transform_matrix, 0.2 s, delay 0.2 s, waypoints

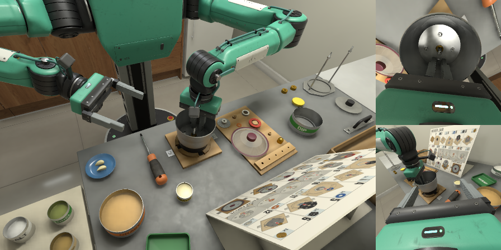R 509 -167 182, 63 73 -26, 76 -65 0, 110. L 537 26 62, 0 1 -100, -79 -61 0, 14. Base. Camera 906 -230 550, -58 35 -74, 46 89 6
right matrix: 0.166 0.757 0.632 0.509 0.197 -0.653 0.731 -0.167 0.966 0.003 -0.258 0.182; gripper: 0.110
left matrix: 0.610 -0.792 -0.001 0.537 -0.792 -0.610 0.006 0.026 -0.005 -0.002 -1.000 0.062; gripper: 0.014
base: 0.000 0.000 0.000

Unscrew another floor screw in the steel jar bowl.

right matrix: 0.174 0.756 0.631 0.510 0.194 -0.654 0.731 -0.168 0.966 -0.005 -0.260 0.182
left matrix: 0.613 -0.790 -0.004 0.537 -0.790 -0.613 0.006 0.026 -0.007 -0.001 -1.000 0.061; gripper: 0.001
